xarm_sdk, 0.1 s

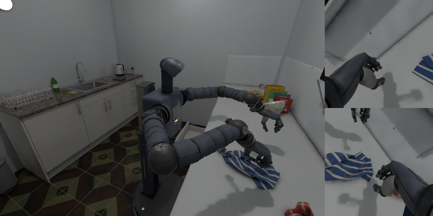R 556 -184 1034, 6 4 -100, 87 48 7, 22, tips 15 30 124, 21 66 125, 4 67 125, -13 67 122, -28 69 109. L 662 126 1049, 22 1 -97, -97 7 -22, 28, tips 15 -25 124, 21 -68 126, 4 -69 125, -12 -69 122, -28 -71 109. Base. Camera 417 -806 1525, -41 82 -41, 90 44 -1
right.set_servo_cartesian([556.1, -183.7, 1033.9, 175.7, -0.1, 118.8])
right.set_gripper_position(191)
right.move_thumb(15.3, 29.6, 123.5)
right.move_index(21.2, 65.7, 124.7)
right.move_middle(4.4, 66.6, 124.9)
right.move_ring(-12.6, 66.7, 121.9)
right.move_little(-27.7, 69.0, 109.3)
left.set_servo_cartesian([662.3, 126.0, 1049.2, -167.1, 1.3, -94.0])
left.set_gripper_position(246)
left.move_thumb(14.7, -25.4, 124.2)
left.move_index(20.8, -67.8, 125.6)
left.move_middle(4.3, -68.6, 125.0)
left.move_ring(-12.2, -69.4, 121.9)
left.move_little(-27.7, -71.1, 109.0)
base.move(0.0, 0.0, 0.0)

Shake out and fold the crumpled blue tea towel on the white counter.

right.set_servo_cartesian([570.1, -179.6, 1025.7, 175.7, -0.2, 117.8])
right.set_gripper_position(89)
right.move_thumb(15.3, 31.6, 123.5)
right.move_index(21.2, 64.7, 124.7)
right.move_middle(4.4, 65.6, 124.9)
right.move_ring(-12.7, 66.5, 121.9)
right.move_little(-27.6, 69.0, 108.7)
left.set_servo_cartesian([662.1, 105.0, 1040.9, -168.4, 2.1, -103.0])
left.set_gripper_position(247)
left.move_thumb(14.7, -25.3, 124.8)
left.move_index(20.8, -68.0, 125.7)
left.move_middle(4.4, -68.3, 125.4)
left.move_ring(-12.2, -69.4, 122.0)
left.move_little(-27.7, -70.9, 109.0)
